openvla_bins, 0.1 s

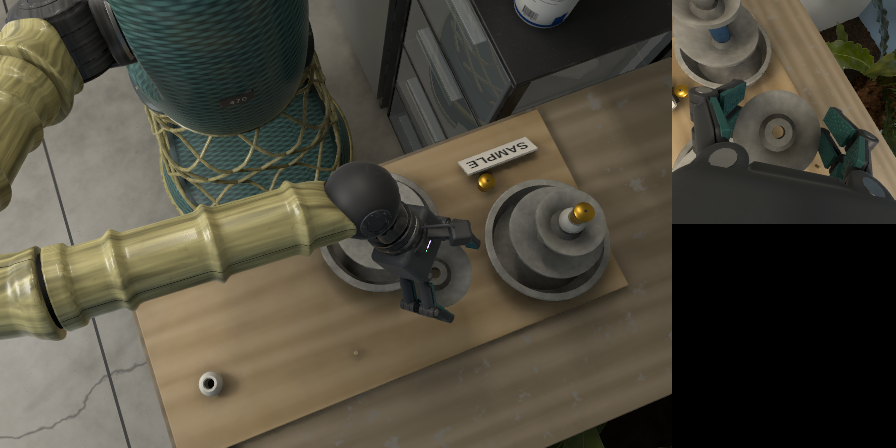R 156 73 833, 55 43 71, -38 89 -24, 96. Camera 1800, 0 -26 -97

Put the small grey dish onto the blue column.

120 115 119 128 128 131 197
